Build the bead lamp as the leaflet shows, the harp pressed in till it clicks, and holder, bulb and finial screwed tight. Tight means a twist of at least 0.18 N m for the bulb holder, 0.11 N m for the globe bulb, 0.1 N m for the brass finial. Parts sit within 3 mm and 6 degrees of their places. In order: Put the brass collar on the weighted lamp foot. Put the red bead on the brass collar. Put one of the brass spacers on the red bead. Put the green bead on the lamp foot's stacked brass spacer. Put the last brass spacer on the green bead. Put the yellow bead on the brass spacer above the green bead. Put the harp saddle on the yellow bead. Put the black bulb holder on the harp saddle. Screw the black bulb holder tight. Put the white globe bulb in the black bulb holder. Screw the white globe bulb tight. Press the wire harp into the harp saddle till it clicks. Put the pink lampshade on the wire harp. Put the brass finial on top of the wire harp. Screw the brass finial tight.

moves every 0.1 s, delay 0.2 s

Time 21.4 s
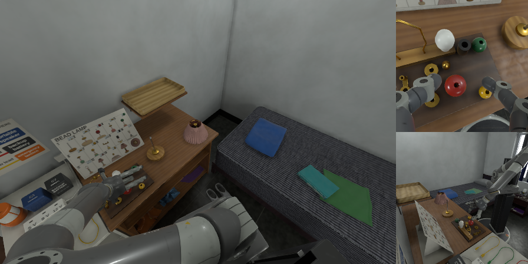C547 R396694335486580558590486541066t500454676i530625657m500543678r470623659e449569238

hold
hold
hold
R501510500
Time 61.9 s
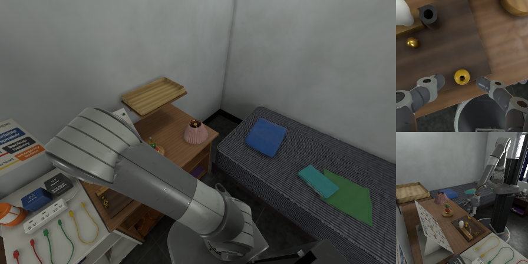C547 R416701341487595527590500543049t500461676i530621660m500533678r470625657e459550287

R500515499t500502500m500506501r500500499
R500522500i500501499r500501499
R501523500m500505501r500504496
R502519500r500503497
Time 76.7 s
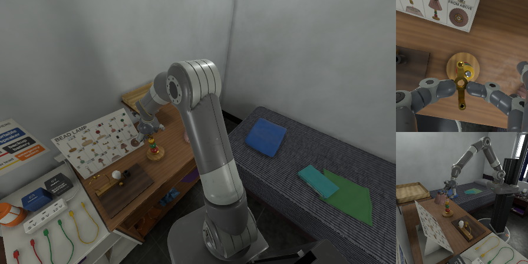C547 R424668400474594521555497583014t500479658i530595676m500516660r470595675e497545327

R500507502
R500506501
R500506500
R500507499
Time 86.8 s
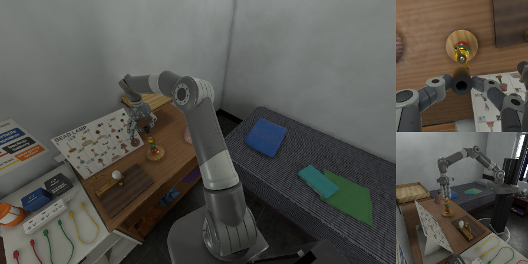C547 R421659407500600500416500445026t500474675i530595676m500523677r470595676e496565347

hold
R503503494t500522492m500468486
R507506489t500525490m500464483
R507507490
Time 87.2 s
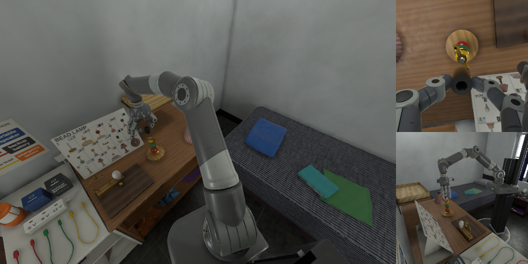C547 R421660407500600500416500445026t500474675i530595676m500523677r470595676e496565348

R504509494m500463483
R501510497
R501508499
R500507500
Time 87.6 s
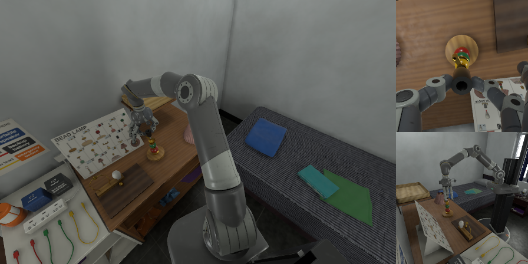C547 R424663403500600500416500445025t500474675i530595676m500523678r470595676e499563347

R500506500
R501503501
R502500501
hold
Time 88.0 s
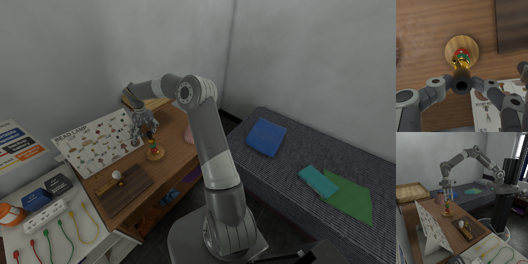C547 R424666403500600500416500445025t500474675i530595676m500523678r470595676e498564348

hold
R502500501500522500500e491494492
R502500501500544500500
R501501501500551499500
R502500501500552499500
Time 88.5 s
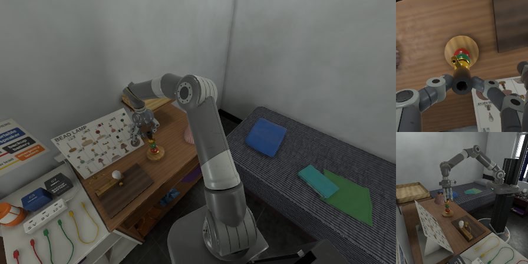C547 R424666403499600500410499456025t500475675i530595676m500523678r470595676e497563346

R502500501500552499500
R502501501500552500500
R502500501500552500500
R502500501500552499500
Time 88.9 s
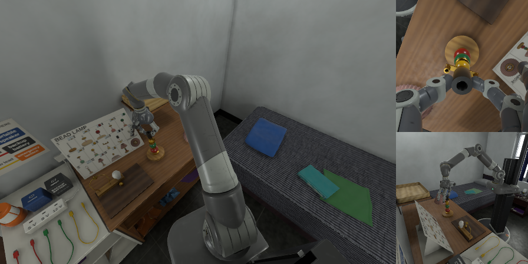C547 R424666403500600500406500533025t500475675i530595676m500523678r470595676e493560343

R501501501500552499500
R502500501500551500500e493497494
R502500501500551500500
R502501501500552500500
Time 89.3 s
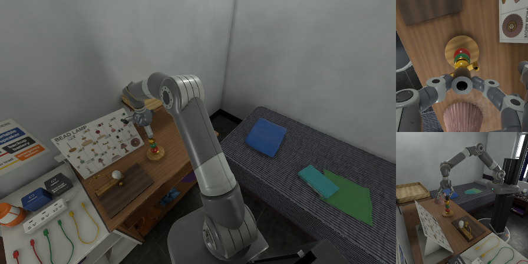C547 R424666403500600500457500590025t500475675i530595676m500523678r470595676e488558339

R501501500500552500500
R502500501500552499500
R502500501500552500500
R502501500500553500500e492499494
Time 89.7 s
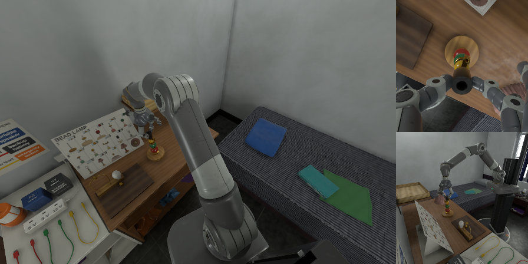C547 R424666404499600500534500594025t500475675i530595676m500523678r470595676e484557336

R502501501500553500500
R501501501500554500500
R501501500500554500500
R502501500500554500500
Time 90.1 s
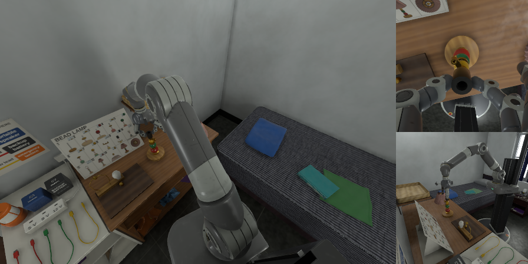C547 R424666403500600500592500540025t500474675i530595676m500523678r470595676e480557332

R502500501500554500500
R502500501500554500500
R501501500500545500500
R502500501500524500500
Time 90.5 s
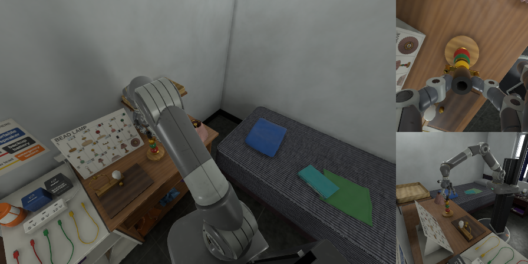C547 R424666403500600500591500459025t500474675i530595676m500523678r470595676e474557328

R502500501
hold
hold
Rt500515495m500476491
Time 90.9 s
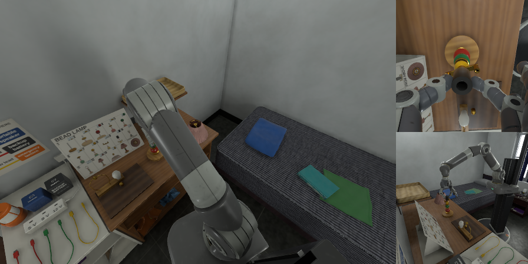C547 R424666403500600500566500425025t500474675i530595676m500523678r470595676e471558326

Rt500503499m500496499
Rt500499500m500501500
Rt500498500m500502500
Rt500497500m500503500
Rt500494500i500505497m500506500r500505497
Rt500493500i500517491m500507500r500517491
R499500499t500496500i500517491m500505500r500517491
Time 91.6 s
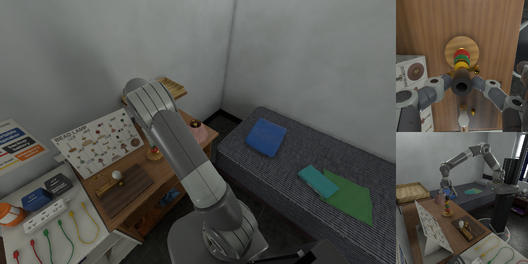C547 R424666404500600500567500425031t500471676i530595676m500526678r470595676e471558326

Ri500516490m500502500r500516490
Ri500511491r500511491
R500500500500492500500i500509492r500509493
R500500500500472500500i500508493r500508493
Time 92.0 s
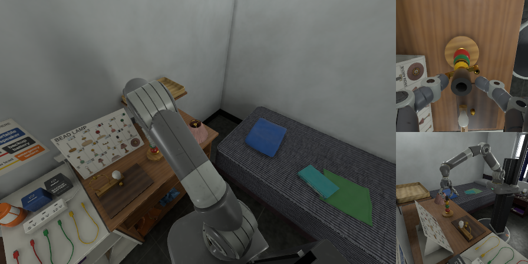C547 R424666404500600500567500426043t500466676i530613667m500532678r470613667e471558326

R501500500500455500500i500506495e513497509
R501500500500449500500r500502498
R500499501500448500500
R499500500500448500500r500503497
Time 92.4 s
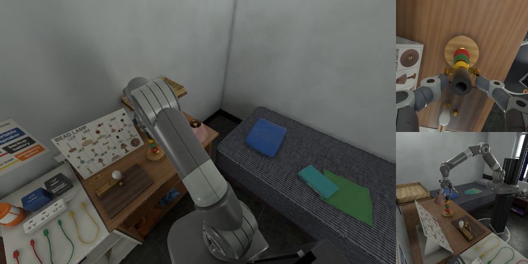C547 R424667403500600500590500457043t500466676i530623658m500532678r470621660e474557328

R500500500500449500500r500505496
R501500500500449500500
R500500500500449500500
R500500500499449500500
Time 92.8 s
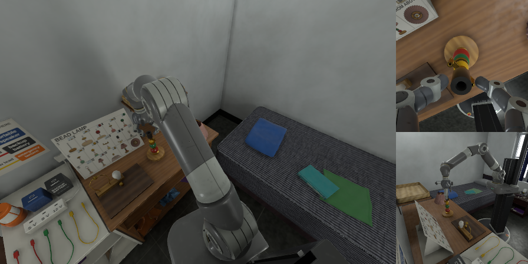C547 R424667404500600500594499534043t500466676i530624657m500532678r470621661e479557331

R500500500499449500500e514502511
R501500500500448500500
R501500500500449500500
R500500499500449500500
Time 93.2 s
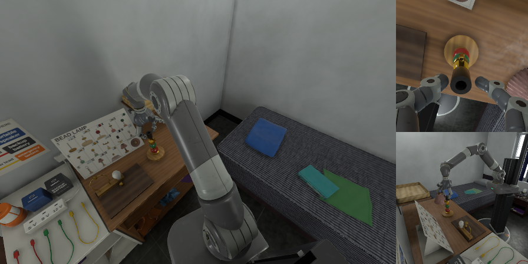C547 R424667404500600500541500591043t500466676i530624657m500532678r470623658e484558335

R500500500500449500500
R500500500499449500500
R500499500499449500500
R500500500500449500500
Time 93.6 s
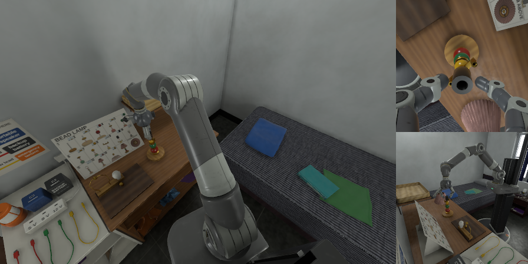C547 R424667403500600501464499593043t500466676i530624657m500532678r470624658e488558339

R500500500500449500500
R500500500500448500500e511506509
R500500500500448500500
R501500500500449500500
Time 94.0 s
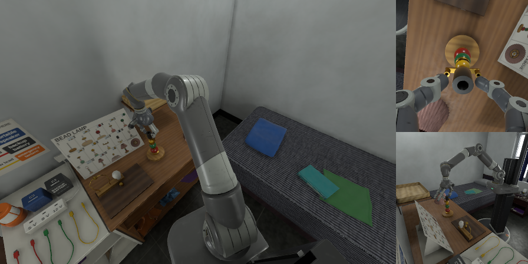C547 R424667403500600500408500540043t500466676i530624657m500532678r470624658e492560342

R500500500500449500500
R500501500500449500500
R500500500500449500500
R500500500500450499500
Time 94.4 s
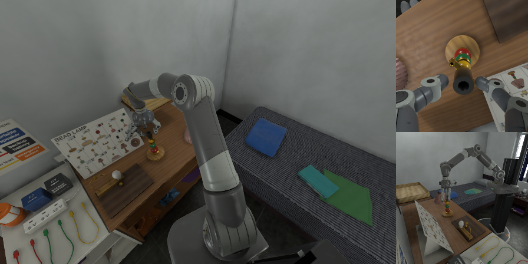C547 R424666404500600500407500462043t500466676i530624657m500532678r470624658e496562346

R500500500500451499500e507507508
R500500500500451500500
R500500501500456500500
R500500500500474500500
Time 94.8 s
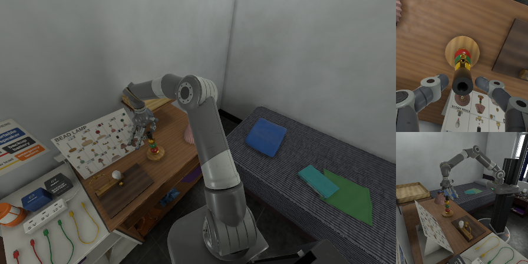C547 R424666403500600500461500408043t500466676i530624657m500532678r470624658e500565349

hold
hold
Rt500501500m500499500r500501499
Rt500509500m500490500
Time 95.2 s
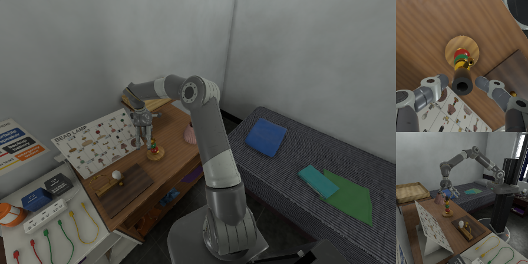C547 R424667403500600500502500400043t500466676i530624657m500532678r470624658e501566350

Rt500512500m500488500
Rt500512500m500487500
Rt500500499m500498499
Rt500508496i500496503m500483493r500499500
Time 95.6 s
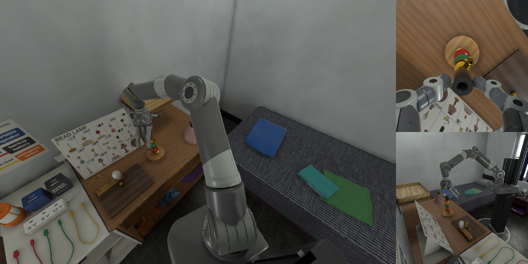C547 R424667403500600500501500400030t500472676i530624657m500526679r470623659e501566350

Rt500518492i500493506m500469485r500496503
Rt500524490i500492506m500462481r500493505
Ri500492506r500494505
R500499501500513500500t500524491i500492506m500462482r500496503
